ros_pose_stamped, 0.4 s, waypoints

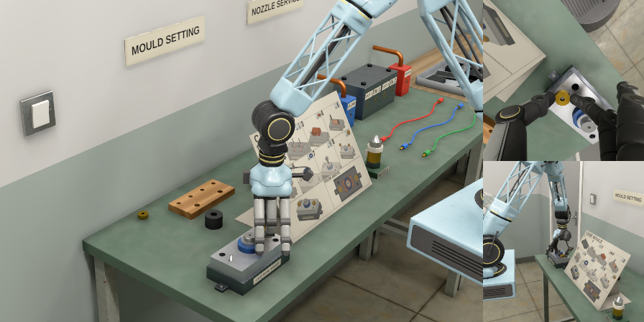R 478 371 92, 1 0 -100, -79 62 -1, 25, tips 0 -27 175, 30 103 173, 0 22 177, -30 95 176. Base. Camera -574 1440 1023, 66 -61 -45, -67 -74 2
pose: {position: {x: 0.4780, y: 0.3712, z: 0.0916}, orientation: {x: -0.439, y: 0.899, z: -0.003, w: 0.002}}
gripper: {position: 0.0255}
thumb: {thumb_x: 0.0000, thumb_y: -0.0273, thumb_z: 0.1754}
index: {index_x: 0.0303, index_y: 0.1031, index_z: 0.1733}
middle: {middle_x: 0.0000, middle_y: 0.0215, middle_z: 0.1771}
ring: {ring_x: -0.0303, ring_y: 0.0953, ring_z: 0.1758}
base: {forward: 0.0000, left: 0.0000, turn_left: 0.000}

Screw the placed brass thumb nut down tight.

pose: {position: {x: 0.4783, y: 0.3702, z: 0.0949}, orientation: {x: -0.686, y: 0.727, z: -0.004, w: 0.004}}
gripper: {position: 0.0308}
thumb: {thumb_x: 0.0000, thumb_y: -0.0289, thumb_z: 0.1752}
index: {index_x: 0.0303, index_y: 0.1053, index_z: 0.1722}
middle: {middle_x: 0.0000, middle_y: 0.0247, middle_z: 0.1772}
ring: {ring_x: -0.0303, ring_y: 0.0995, ring_z: 0.1736}
base: {forward: 0.0001, left: 0.0000, turn_left: 0.000}
